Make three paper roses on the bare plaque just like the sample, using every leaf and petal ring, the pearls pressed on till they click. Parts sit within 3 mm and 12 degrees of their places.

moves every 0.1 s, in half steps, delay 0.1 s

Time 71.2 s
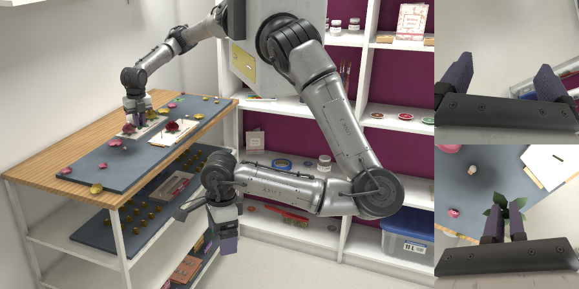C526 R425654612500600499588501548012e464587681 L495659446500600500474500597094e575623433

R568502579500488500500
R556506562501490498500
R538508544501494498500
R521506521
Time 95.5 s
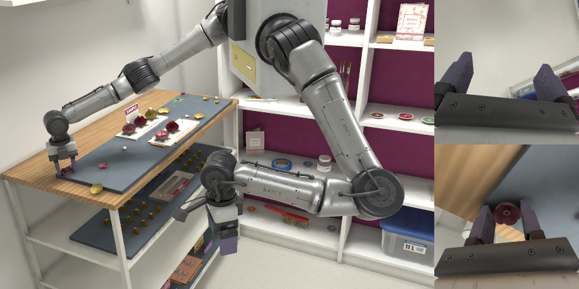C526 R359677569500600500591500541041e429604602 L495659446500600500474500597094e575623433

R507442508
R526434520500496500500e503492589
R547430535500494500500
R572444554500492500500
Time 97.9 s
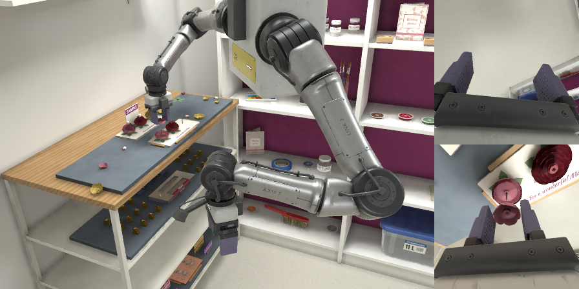C526 R437659626499600500577501564041e475577690 L495659446500600500474500597094e575623433

R500542500501498498500
R501542498
R501526498500498500500
R499516502
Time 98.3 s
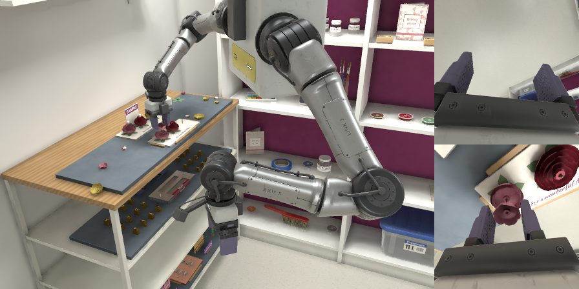C526 R437666626500600500576500565041e475582688 L495659446500600500474500597094e575623433

R499512502
R500508500
hold
R500500500
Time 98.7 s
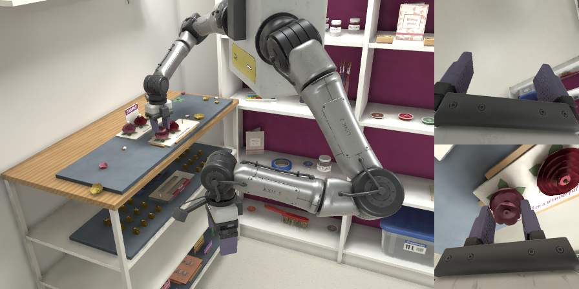C526 R437668626500600500576500565041e475583688 L495659446500600500474500597094e575623433

hold
hold
R500504500
R500510500
R500516500
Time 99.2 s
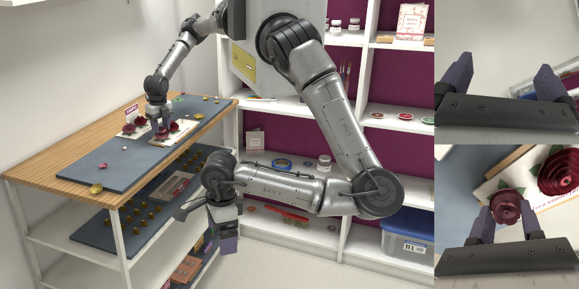C526 R437669626500600500576500565041e475583688 L495659446500600500474500597094e575623433

R500516500500500500505
hold
hold
R500500500
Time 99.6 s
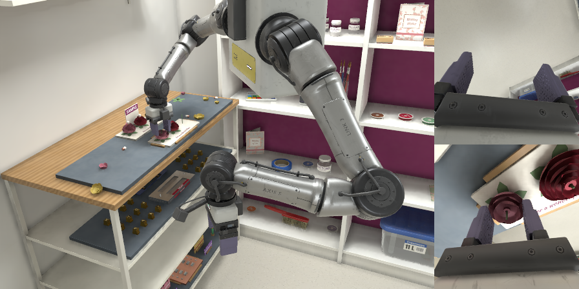C526 R437671626500600500576500565046e475585687 L495659446500600500474500597094e575623433

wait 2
R500484500
R499468497500500500493
R485468486500498500500
R471480468500494500500
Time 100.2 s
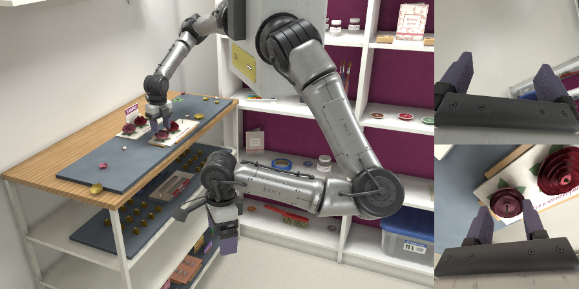C526 R436666626500600500576500565041e474583688 L495660446500600500474500597094e575623433

R453490447500490500500e462540468
R440494432500488500500
R431498423500486500500
R430500420500484500500
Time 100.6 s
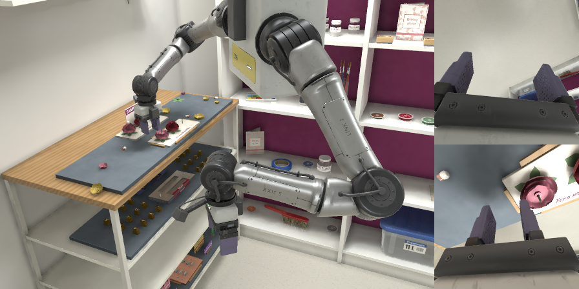C526 R425665613500600500570500571039e465593679 L495659446500600500474500597094e575623433

R430500420500484500500
R429500422500486500500
R429502422499486502500
R429504422499484502500
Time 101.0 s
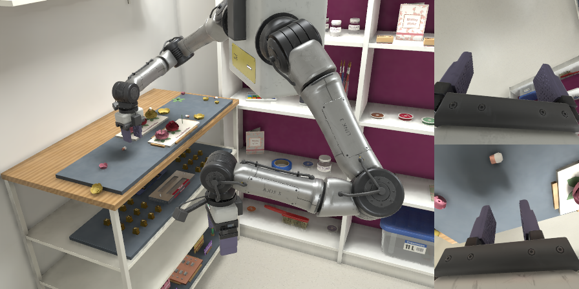C526 R410665597500600500562500578039e454603664 L495659446500600500474500597094e575623433

R429508422500484500500
R431512423500486500500
R437524428499488502500
R445534439501488503500
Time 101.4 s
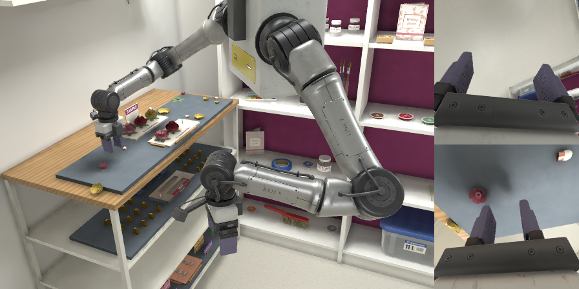C526 R396668581500600500554500584039e443608646 L495659446500600500474500597094e575623433

R462540459502492501500
R480538477500496500500
R494526495
hold
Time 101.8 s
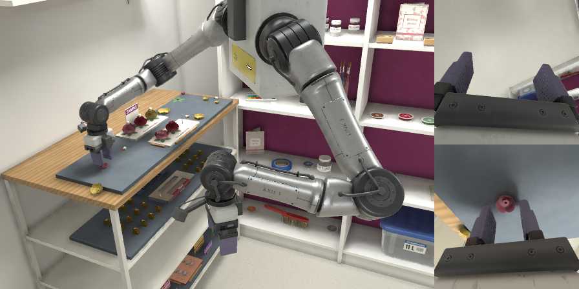C526 R391675575500600500550500587039e441611637 L495659446500600500474500597094e575623433

R500502500
hold
hold
R497506501
R495512502
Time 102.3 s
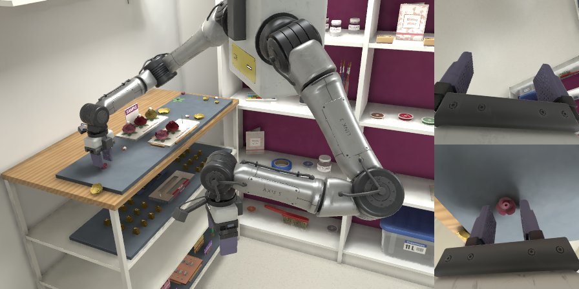C526 R391675575500600500550500587039e441612637 L495659446500600500474500597094e575623433

R497518501500498500500
R500520500
R500514500
hold
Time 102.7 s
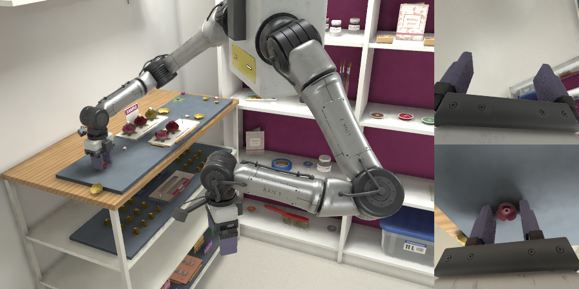C526 R390679575500600500549500587039e441613636 L495659446500600500474500597094e575623433

hold
R500500500500500500497
hold
hold
R500500500500500500497
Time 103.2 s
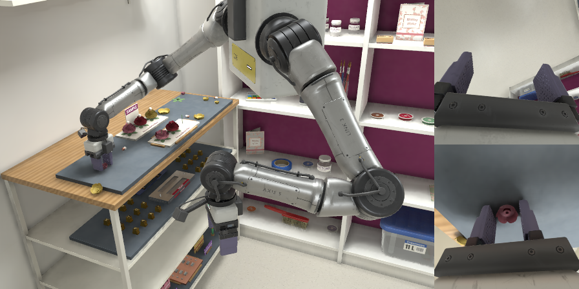C526 R390679575500600500549500587036e441613636 L495659446500600500474500597094e575623433

hold
R500500500500500500497
hold
hold
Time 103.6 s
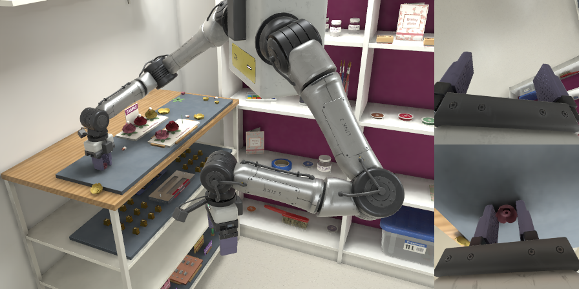C526 R390679575500600500549500587030e441613636 L495659446500600500474500597094e575623433

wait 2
R500486500500502500497
R501472503500502500496
R502456505
R508446511
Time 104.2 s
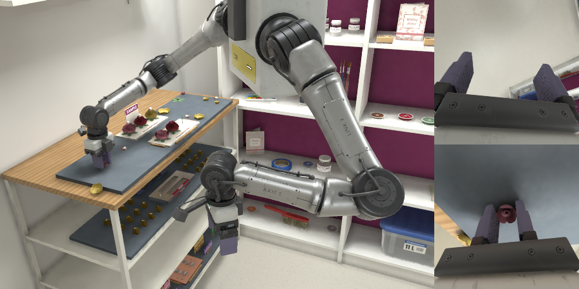C526 R390675575500600500550500587028e441611638 L495659446500600500474500597094e575623433

R523438525500502500500
R542436546500504500496
R559450565500506500509
R570466575500508500500
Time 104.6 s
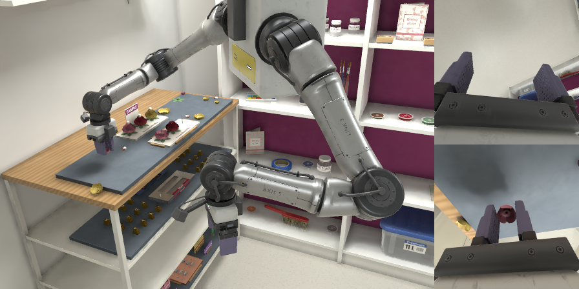C526 R395664580499600500551500586027e442607646 L495659446500600500474500597094e575623433

R574484580501508498497
R575492582501508498496
R575498582499508497509
R575500582498508499509
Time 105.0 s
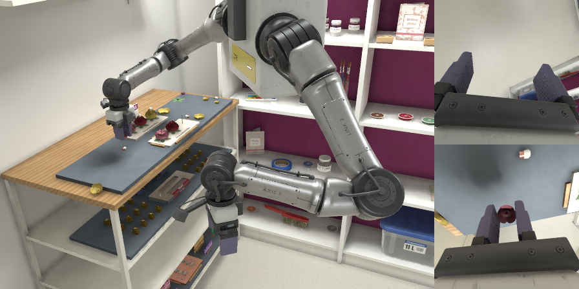C526 R411659598499600500556500583027e456599669 L495659446500600500474500597094e575623433

R575502582500506500500
R575502582500506500500
R572504579501508498500
R566504573501508498496
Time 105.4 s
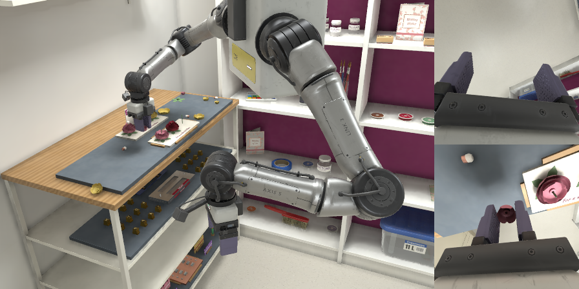C526 R427659615499600500560501580027e469587683 L495659446500600500474500597094e575623433

R552506557500504500509
R538508541500502500509
R521506521500502500500
hold
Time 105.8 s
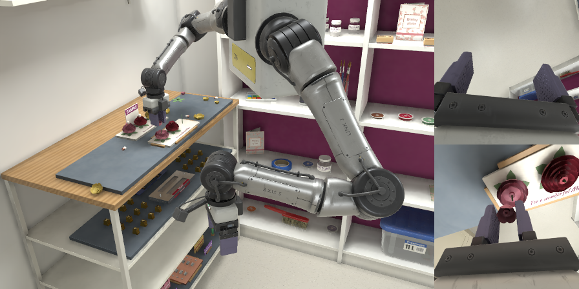C526 R437661626500600500563500578028e475578689 L495660446500600500474500597094e575623433

R500500500500500500509
R500500500500500500509
R500500500500500500509
R500500500500500500509
R500500500500500500509
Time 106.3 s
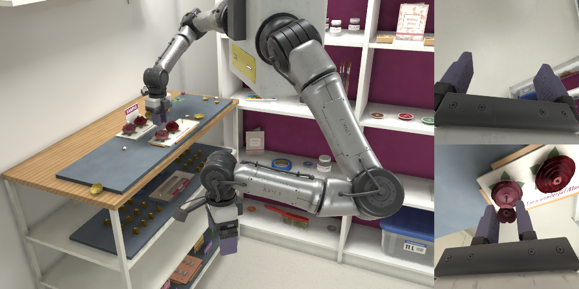C526 R437661626499600500563500577028e475578689 L495659446500600500474500597094e575623433

R500500500500500500509
R500500500500500500509
R500502500500500500509
R500516500
R500530500500498500509
R501530498
R500520500
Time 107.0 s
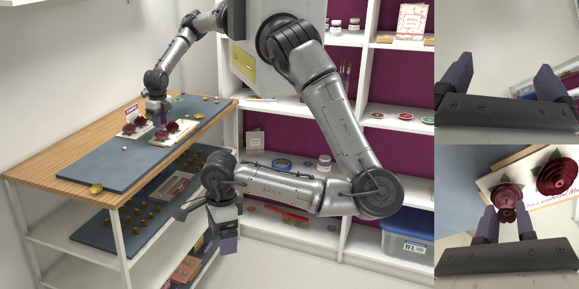C526 R437665626500600500563500578028e474581688 L495659446500600500474500597094e575623433

R500514500500500500509
R500512500
R500508500
R500504500
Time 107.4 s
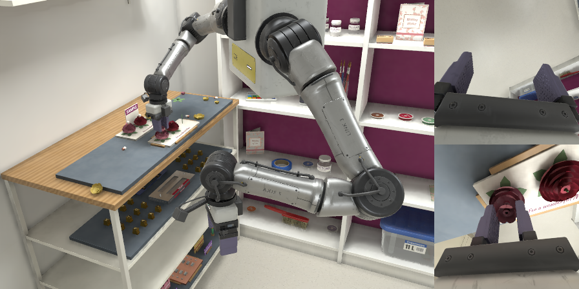C526 R437668626500600500563500578028e474583688 L495659446500600500474500597094e575623433

hold
R500500500500500500509
hold
R500506500
R500510500500500500510
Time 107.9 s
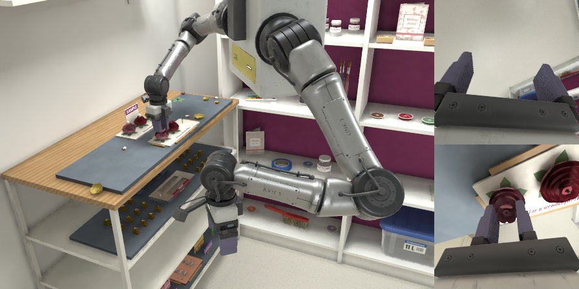C526 R437668626500600500563500578028e474583688 L495659446500600500474500597094e575623433

R500510500
hold
hold
hold
hold
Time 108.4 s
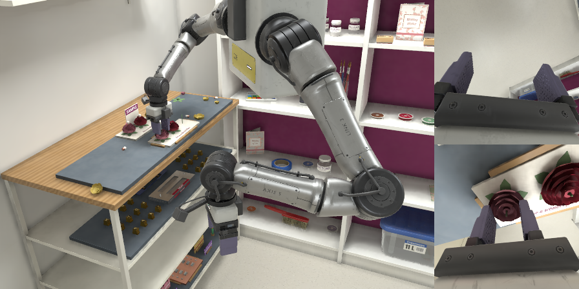C526 R437670626500600500563500578038e474584687 L495659446500600500474500597094e575623433

R500488500
R500476504500500500483
R501474525500506500500
R503482553500514500500
R505490583500522500500
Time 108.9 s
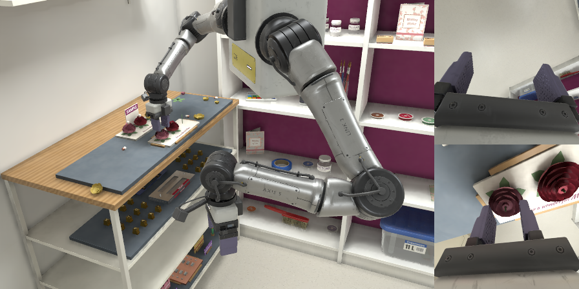C526 R437666629500600500565500576038e476577690 L495659446500600500474500597094e575623433

R505494606500528500500
R505498616500532500500
R505500619500532500500
R507500620500532500500
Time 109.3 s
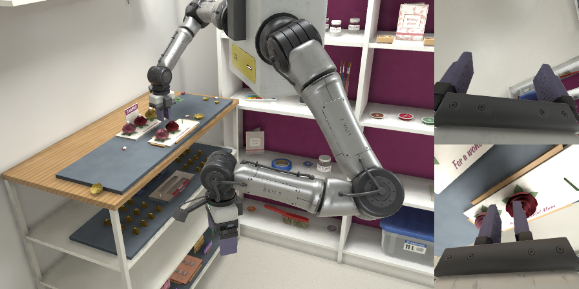C526 R438665648499600500577501564021e481565694 L495659446500600500474500597094e575623433

R505500619500532500500
R507500620501532498500
R505500619500532500500
R507500620500532500500
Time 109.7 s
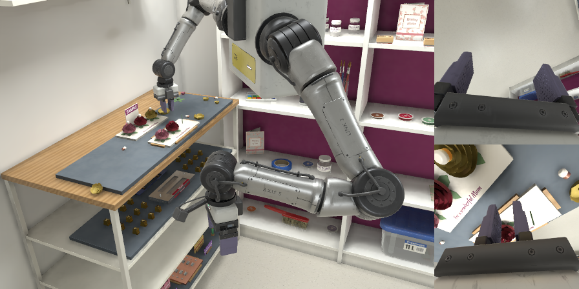C526 R440665675500600500591500542021e485552695 L495659446500600500474500597094e575623433

R505502619500532500500
R505502619502532501500
R505502619502532501500
R508500618501532498500
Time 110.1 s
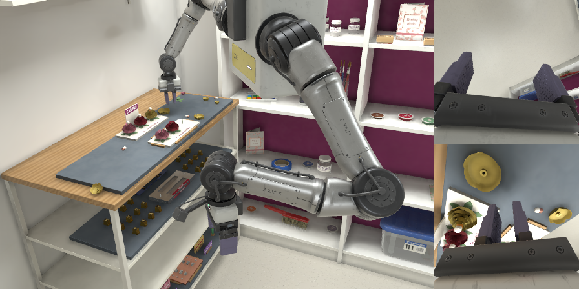C526 R441665700499600500598501520021e486551695 L495659446500600500474500597094e575623433

R508502618500532500500
R506504617500532500500
R506510617500532500500
R505522612500530500500
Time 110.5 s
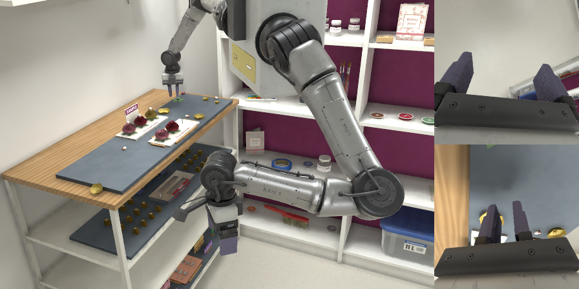C526 R443666725500600500600500498021e485558695 L495659446500600500474500597094e575623433

R504536600500526500500
R504546567501520498500
R503548535503512499500
R500534513
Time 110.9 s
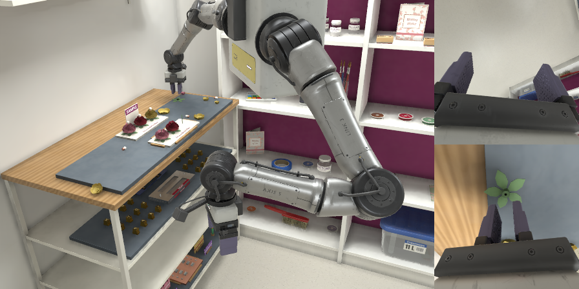C526 R443673743500600500598500481021e481576692 L495659446500600500474500597094e575623433

R500514504500502500500
hold
hold
R501508498
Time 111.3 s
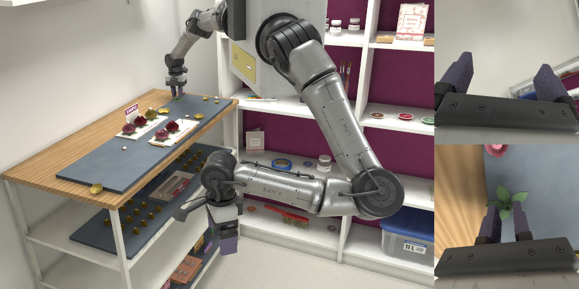C526 R443675744500600500598500479021e480579691 L495660446500600500474500597094e575623433

R503514499
R503520499
R503520499
R501514498
